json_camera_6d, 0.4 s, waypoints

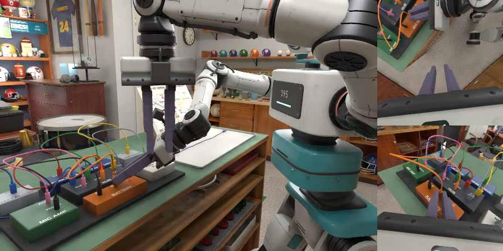R -190 143 690, -82 57 8, -7 -23 97, 10. L -56 40 490, -1 97 24, 97 -5 24, 24. Base. Camera 380, 1 -97 -23
{"right": {"position": [-0.190, 0.143, 0.690], "rotation": [-0.573, -0.787, -0.230, -0.068, -0.234, 0.970], "gripper": 0.010}, "left": {"position": [-0.056, 0.040, 0.490], "rotation": [-0.242, -0.234, 0.942, 0.970, -0.051, 0.237], "gripper": 0.024}, "base": [0.000, 0.000, 0.000]}

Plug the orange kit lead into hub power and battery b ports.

{"right": {"position": [-0.191, 0.154, 0.694], "rotation": [-0.573, -0.786, -0.230, -0.069, -0.234, 0.970], "gripper": 0.000}, "left": {"position": [-0.057, 0.039, 0.490], "rotation": [-0.242, -0.234, 0.942, 0.970, -0.049, 0.237], "gripper": 0.024}, "base": [0.000, 0.000, 0.000]}
